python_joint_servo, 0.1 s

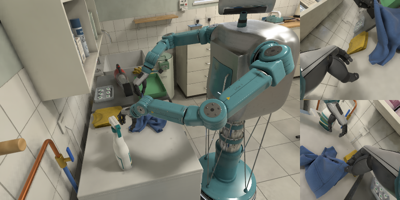R joints 81 45 -87 105 52 -56 46, 536 -150 1004, 3 1 -100, 92 39 3, 0, tips 15 40 125, 21 51 126, 6 49 124. L joints 65 18 -66 65 62 -41 -14, 638 48 953, 24 -7 -97, -62 76 -20, 45, tips 15 -17 124, 21 -77 125, 4 -77 125. Torso joints 373. Base. Camera 578 795 1555, -8 -84 -53, -98 16 -10
right.servo_j([1.409, 0.785, -1.511, 1.827, 0.909, -0.985, 0.799])
right.gripper.move(0.000)
right.move_thumb(0.015, 0.040, 0.125)
right.move_index(0.021, 0.051, 0.126)
right.move_middle(0.006, 0.049, 0.124)
left.servo_j([1.139, 0.321, -1.147, 1.128, 1.076, -0.711, -0.242])
left.gripper.move(0.045)
left.move_thumb(0.015, -0.017, 0.124)
left.move_index(0.021, -0.077, 0.125)
left.move_middle(0.004, -0.077, 0.125)
torso.move(0.373)
base.move(0.000, 0.000, 0.000)

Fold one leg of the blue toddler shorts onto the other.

right.move_thumb(0.019, 0.072, 0.108)
right.move_index(0.019, 0.027, 0.114)
right.move_middle(0.005, 0.040, 0.119)
left.move_thumb(0.015, -0.017, 0.125)
left.move_middle(0.004, -0.076, 0.126)
